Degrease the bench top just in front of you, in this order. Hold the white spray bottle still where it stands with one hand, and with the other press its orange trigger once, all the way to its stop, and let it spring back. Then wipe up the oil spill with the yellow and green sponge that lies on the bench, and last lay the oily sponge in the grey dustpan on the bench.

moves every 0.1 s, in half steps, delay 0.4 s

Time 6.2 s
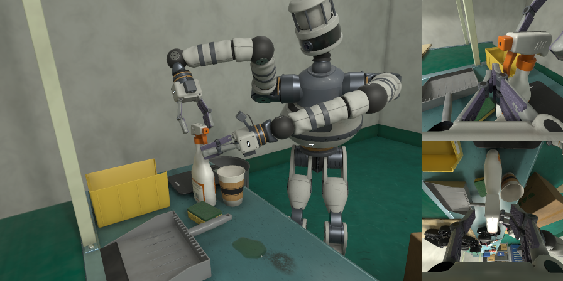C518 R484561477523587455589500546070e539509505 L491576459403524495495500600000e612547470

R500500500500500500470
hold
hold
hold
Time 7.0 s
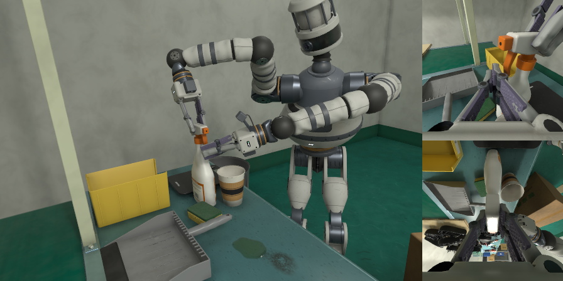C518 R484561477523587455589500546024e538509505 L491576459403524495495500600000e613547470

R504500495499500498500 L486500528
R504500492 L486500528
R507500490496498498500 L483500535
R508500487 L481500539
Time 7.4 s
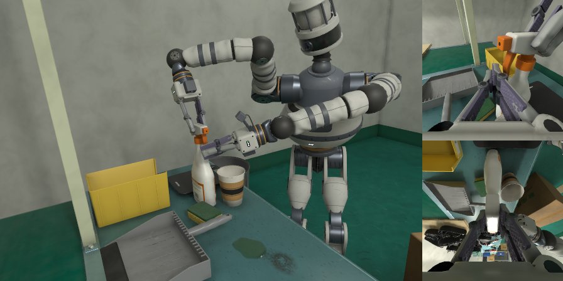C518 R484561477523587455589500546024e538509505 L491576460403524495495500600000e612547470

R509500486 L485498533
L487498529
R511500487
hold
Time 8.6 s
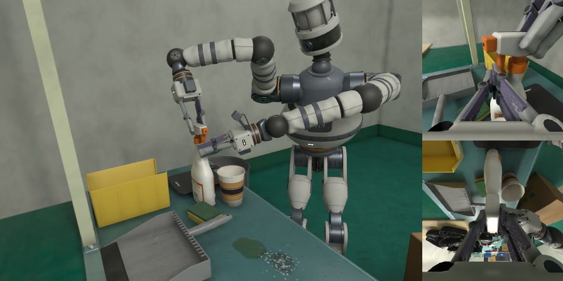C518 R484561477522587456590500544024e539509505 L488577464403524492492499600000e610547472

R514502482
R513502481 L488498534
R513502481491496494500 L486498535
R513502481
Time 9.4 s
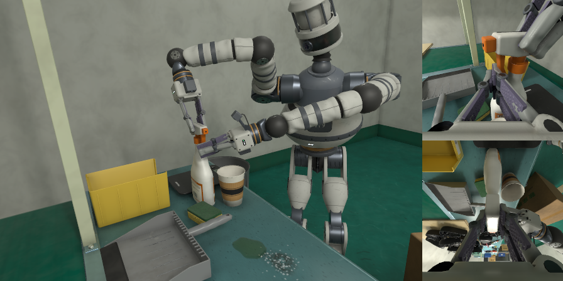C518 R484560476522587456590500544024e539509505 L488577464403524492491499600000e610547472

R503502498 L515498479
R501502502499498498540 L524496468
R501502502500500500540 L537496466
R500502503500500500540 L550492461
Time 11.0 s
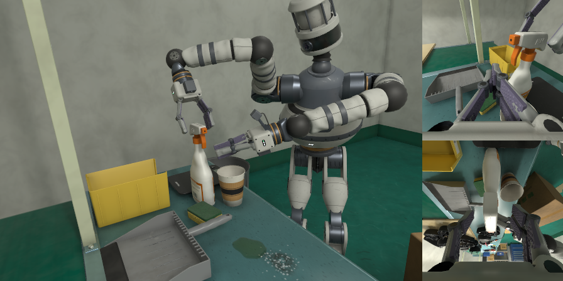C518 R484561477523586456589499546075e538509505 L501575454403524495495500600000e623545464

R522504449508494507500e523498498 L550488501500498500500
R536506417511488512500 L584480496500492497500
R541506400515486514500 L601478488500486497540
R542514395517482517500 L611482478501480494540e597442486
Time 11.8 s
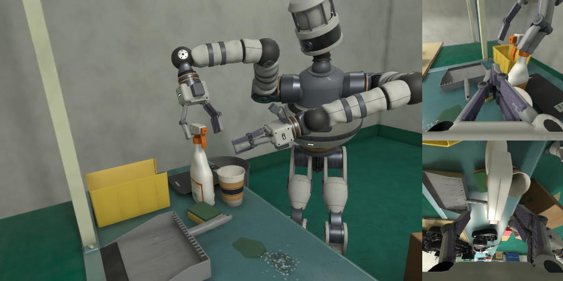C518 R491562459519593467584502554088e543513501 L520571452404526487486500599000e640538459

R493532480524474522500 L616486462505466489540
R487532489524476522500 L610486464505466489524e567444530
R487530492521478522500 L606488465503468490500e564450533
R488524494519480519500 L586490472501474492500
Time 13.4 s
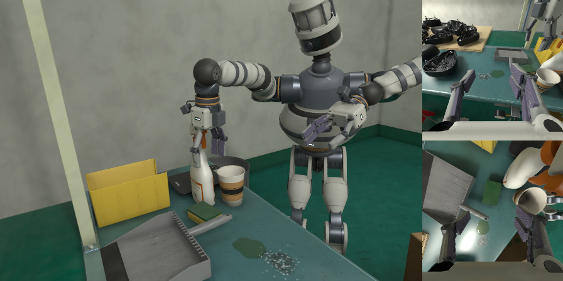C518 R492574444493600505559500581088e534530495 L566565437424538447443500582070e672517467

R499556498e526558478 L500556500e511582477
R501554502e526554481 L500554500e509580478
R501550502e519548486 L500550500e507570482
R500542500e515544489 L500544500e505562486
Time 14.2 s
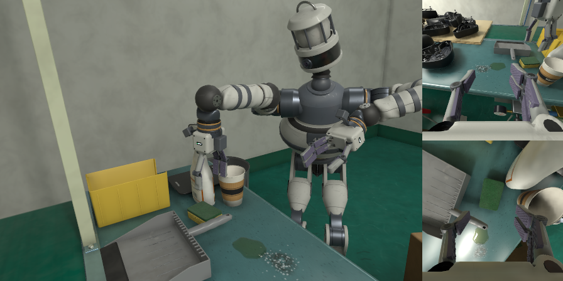C518 R492592444493600506559499581088e541546490 L566583437424539448443499582070e674541460

R500532500e509538496 L500532500e502550493
R500522500e505532496 L498522501e504544495
L498508501497500500500e502526496
R500500500 L500500500
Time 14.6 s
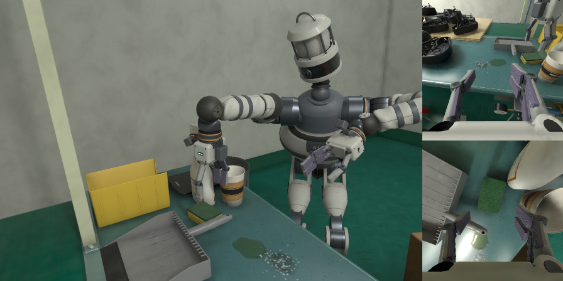C518 R492599444493600506559499581088e543554488 L566590437424538448443499582070e675550459

R501500502499500498500
hold
hold
hold
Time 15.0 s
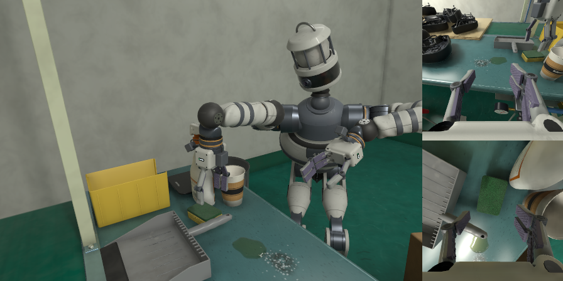C518 R492602444493600505559500581088e543558488 L566592437424537447443500582070e675556458

hold
Re498486504
Re497474510
Re495470511
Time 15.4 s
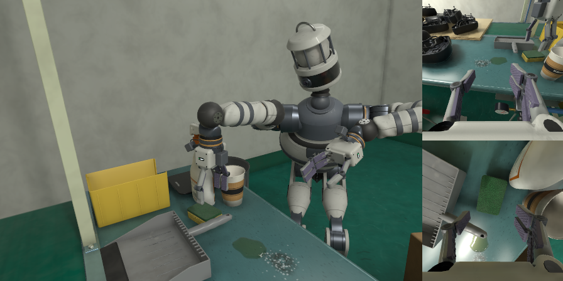C518 R492602444493600505559500581088e543557488 L566592437424537447443500582069e675556458

R497502500502500503496
R496506501506502508500e501496502
R494512502512504516500
R492516503517506523500
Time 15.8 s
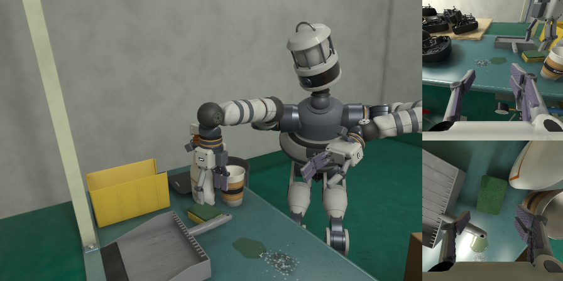C518 R492602444493600505559500581088e543555489 L566592437424537447443500582069e675556458

R491522504521506525500
R486524505522506526500
R486524505523506528500
R486522505521508529500
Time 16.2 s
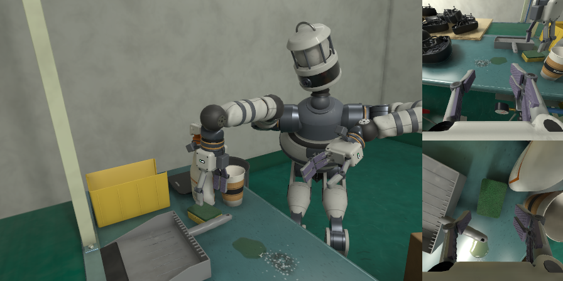C518 R491603445485598512561500579084e544555489 L566592437424537447443500582070e675556458

R489526505520506527500
R489532508518506521500
R489538508515504517494
R489538508509504513500
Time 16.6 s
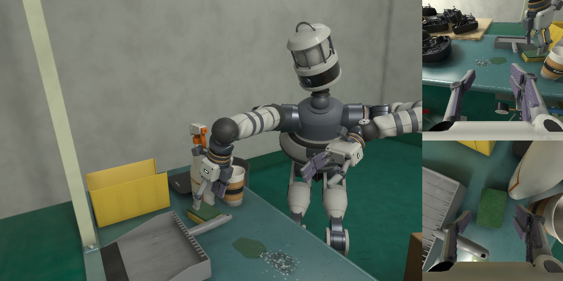C518 R488608446469591527564499577084e543563486 L566592437424537447443500582070e675556458

R492532506506502508500
hold
R498506501501500502500
hold
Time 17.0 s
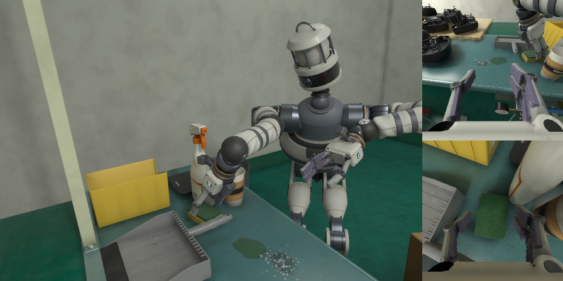C518 R487613447460584537567500575084e542568485 L566592437424537447443500582069e675556458

R500500500500500500464
hold
hold
R500502500
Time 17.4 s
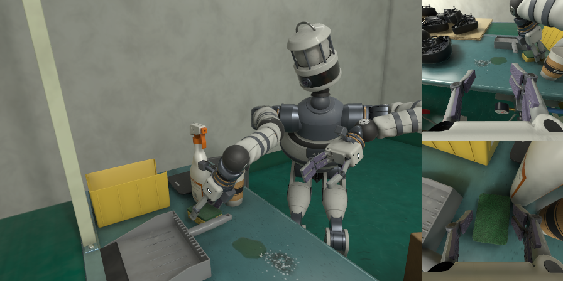C518 R486617448457582538567500574078e543572485 L566592437424537447443500582070e675556458

hold
hold
hold
hold
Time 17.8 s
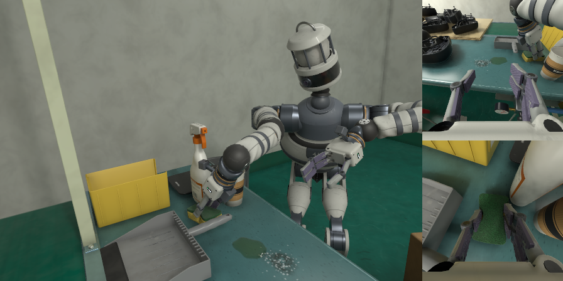C518 R486616448457582538567500574044e542571485 L566592437424537447443500582069e675556458

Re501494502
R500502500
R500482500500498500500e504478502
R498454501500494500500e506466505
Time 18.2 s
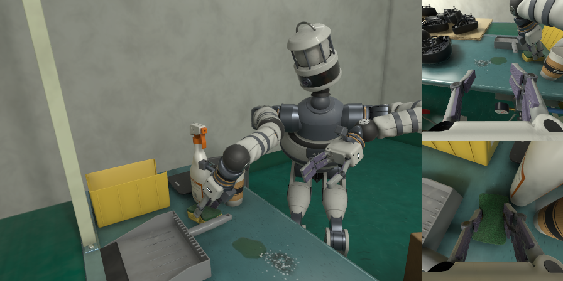C518 R486616448457582539567500574044e542571485 L566592437424537447443500582069e675556458

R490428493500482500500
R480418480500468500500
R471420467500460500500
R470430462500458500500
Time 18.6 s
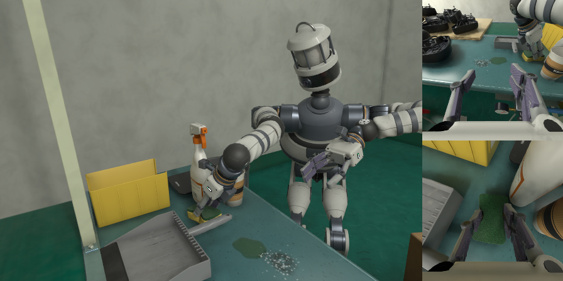C518 R486613448457582538566500575044e543568485 L566592437424537447443500582069e675556458

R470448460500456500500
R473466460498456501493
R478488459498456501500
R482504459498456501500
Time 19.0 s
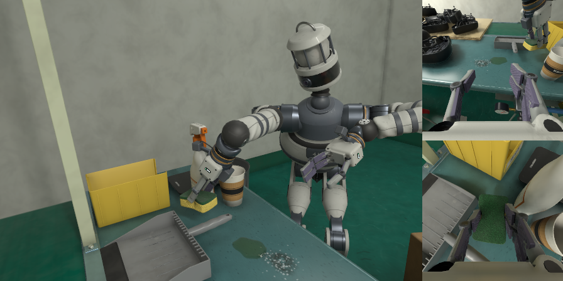C518 R481598443450582527547500588049e540561487 L566592437424537447443500582069e675556458

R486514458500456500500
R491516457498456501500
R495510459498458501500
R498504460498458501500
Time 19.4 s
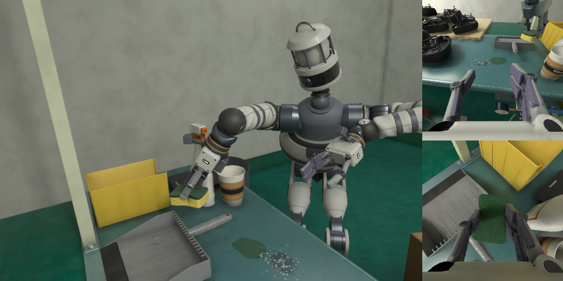C518 R477594435444582511520500598048e540558488 L566592437424537447443500582069e675556458

R500494460500456500500
R503490460500456500500
R506486461498456501500
R510486463498458501500
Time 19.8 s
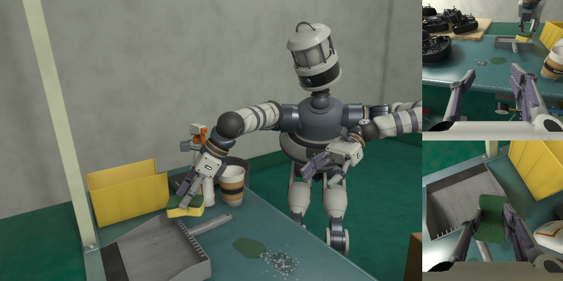C518 R475596428443582495491500600043e543558488 L566592437424537447443500582070e675556458

R513488463498456501500
R514490465500456500500
R518494467500456500500
R519496469499458498500
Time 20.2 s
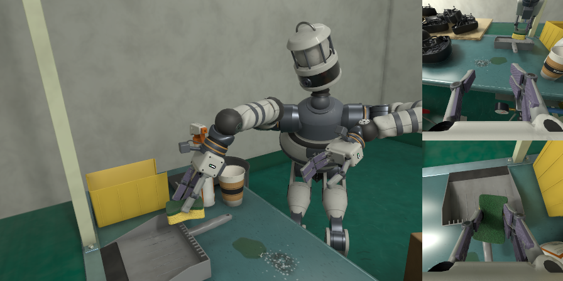C518 R476594420447582479463500593043e543555489 L566592437424537447443500582069e675556458

R523498471499458498500e492476513
R524498472500456500500
R527500475500456500500
R529500479500456500500
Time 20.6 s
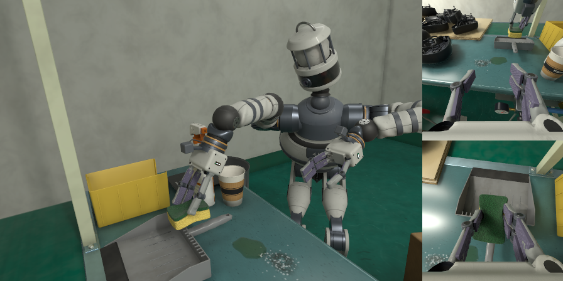C518 R479593414454582466441499580043e543552490 L566592437424537447443500582069e675556458

R530504483499456498500
R531504485500458500500
R533508488500458500500
R535510490500456500500
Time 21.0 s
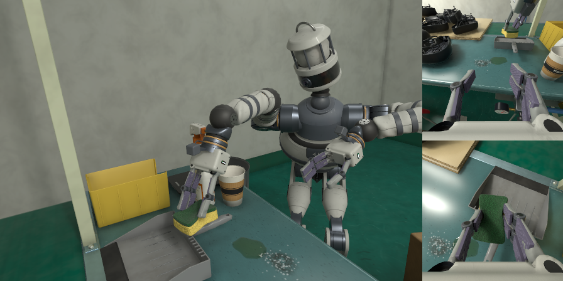C518 R484593409467582453418500557043e541548492 L566592437424537447443500582070e675556458

R534510495499456498500
R536512498500456500500
R536512501500458500500
R537514503500456500500
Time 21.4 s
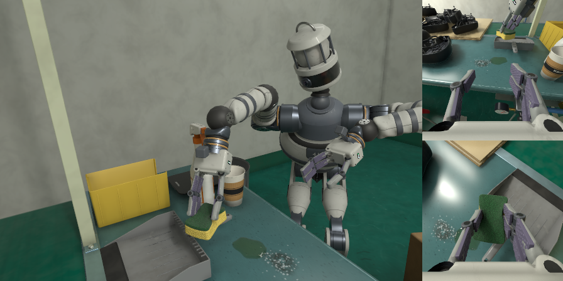C518 R490594406479582447406500535043e539546493 L566592437424537447443500582069e675556458

R533514508500456500500
R534514512500456500500
R533514515500458500500
R535516517502458499500
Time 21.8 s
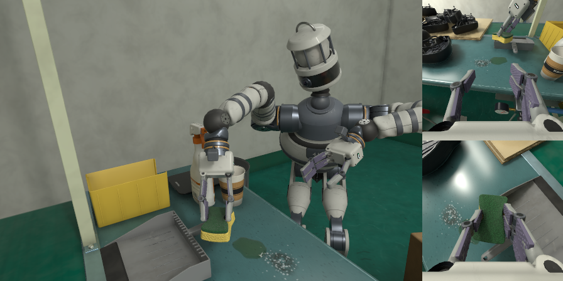C518 R498596406498582443400500503043e536543495 L566592437424537447443500582070e675556458

R530520520502458499500
R528524522502456499500
R525528524500456500500
R523530525500456500500
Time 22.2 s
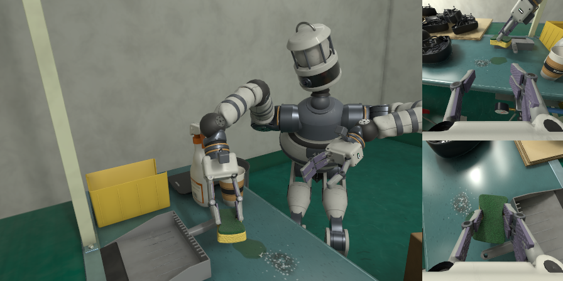C518 R504599408514582444403499475043e532542497 L566592437424537447443500582070e675556458

R522534526499458498500
R521538525502462499500
R519544523502474499500e482512499
R517546517
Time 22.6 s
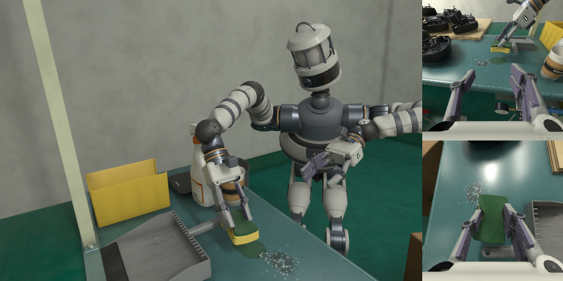C518 R509603412527582450413499451043e529543497 L566592437424537447443500582069e675556458

R512536513
hold
hold
hold
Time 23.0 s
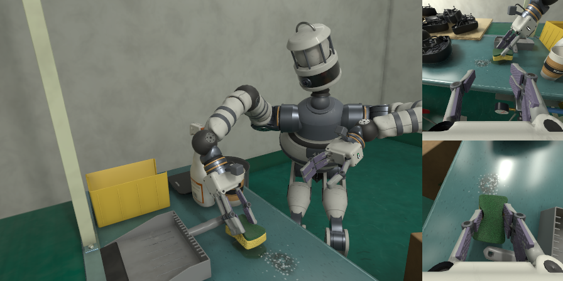C518 R513611417538582457425500434043e525546497 L566592437424537447443500582069e675556458

hold
R502514496500514500500
R501526494500528500500
R495524489500538500500
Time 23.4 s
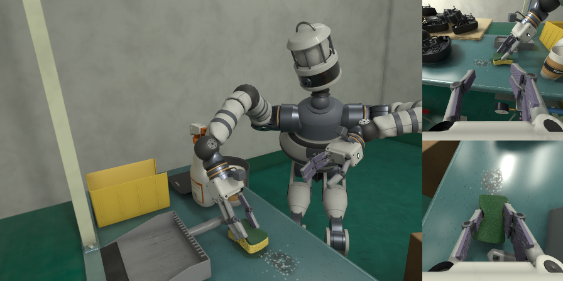C518 R514614418538582457425500433043e525545497 L566592437424537447443500582070e675556458

R484514482500540500500
R477510475500542500500
R474506472501540502500
R494506468501528502500
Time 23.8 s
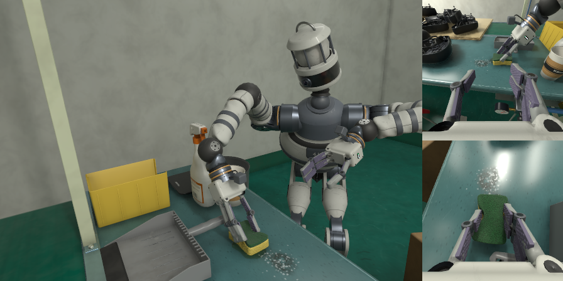C518 R514617417534582453418500442043e526544497 L566592438424537447443500582070e675556458

R517506463500514503500
R540506456
R552506449498504501500
R557506446
